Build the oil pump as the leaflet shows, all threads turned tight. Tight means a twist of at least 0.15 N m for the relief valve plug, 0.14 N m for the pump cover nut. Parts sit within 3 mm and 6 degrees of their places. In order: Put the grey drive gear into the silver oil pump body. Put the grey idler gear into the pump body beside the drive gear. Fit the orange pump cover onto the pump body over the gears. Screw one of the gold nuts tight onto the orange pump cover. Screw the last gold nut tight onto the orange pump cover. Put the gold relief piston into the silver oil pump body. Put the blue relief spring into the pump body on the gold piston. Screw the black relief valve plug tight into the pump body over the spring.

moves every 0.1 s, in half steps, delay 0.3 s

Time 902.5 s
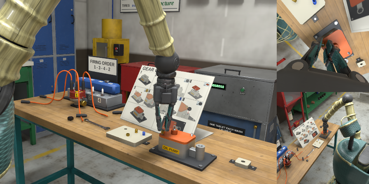C514 R526586479500600501598500520016e478434420

R500500500500384500500e553546418
R500500500500384500500
R502500500500382500500e553558418
R500500500500384500500
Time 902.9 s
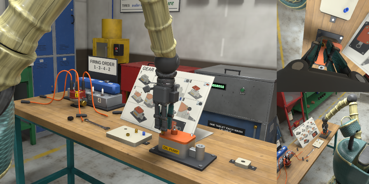C514 R526586479500600501556499583016e486439407

R498500502500384500500e545560433
R498500502500384500500
R500500500500386500500e538558447
R500500500500386500500
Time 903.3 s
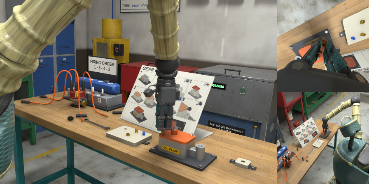C514 R526585479500600501461499592016e500454386

R498500500500388500500e527554459
R498500500500392500500
R498500500500394500500e521546470
R498500500500394500500
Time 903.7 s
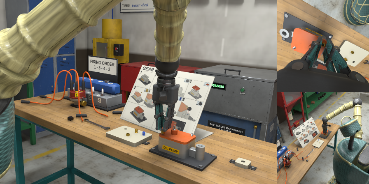C514 R526585479500600501405500531016e507466376

R500500500500392500500e518542477
R500500500500392500500
R500500502500394500500e517538479
R498500502500396500500
